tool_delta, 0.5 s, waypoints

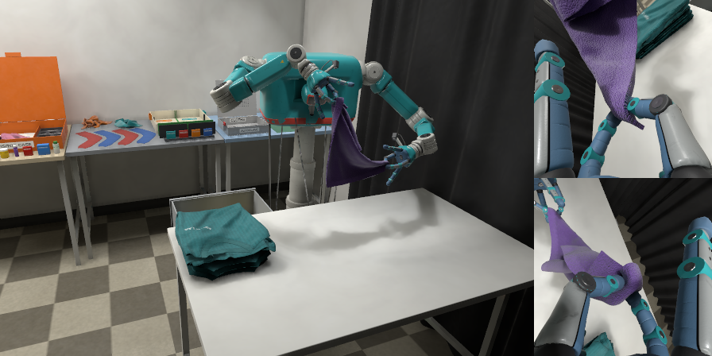R 244 273 1340, 63 63 -44, -59 3 -80, 3, tips 0 -8 120, 83 0 119, 0 9 120, -75 0 122. L 471 523 1401, -85 29 -45, -47 -2 88, 1, tips 0 8 121, 82 0 119, 0 -7 120, -85 0 117. Base. Camera 1615, 1 39 92, 100 -3 0

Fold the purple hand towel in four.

R454529522519514491497t500516488i501500499m500475480r500500500 L554493445508472510499t500482487i503500498m500527478r499500500 B500500500
